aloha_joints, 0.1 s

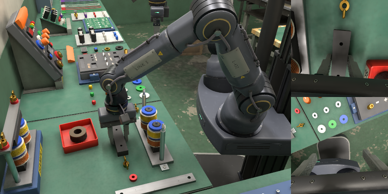R joints -26 9 7 99 -18 84 36, 360 -112 233, 0 0 -100, 0 -100 0, 110. L joints 4 33 0 97 -26 52 120, 482 255 15, 0 0 -100, 96 29 0, 37. Torso joints 397. Base. Camera 378 906 604, 2 -84 -55, -100 -2 0
[0.064, 0.567, 0.003, 1.699, -0.451, 0.903, 2.095, 0.33, -0.449, 0.155, 0.114, 1.719, -0.314, 1.467, 0.627, 1.00, 0.397, 0.000, 0.000, 0.000]

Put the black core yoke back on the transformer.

[0.065, 0.567, 0.003, 1.699, -0.450, 0.905, 2.094, 0.00, -0.449, 0.155, 0.114, 1.720, -0.314, 1.467, 0.628, 1.00, 0.397, 0.000, 0.000, 0.000]
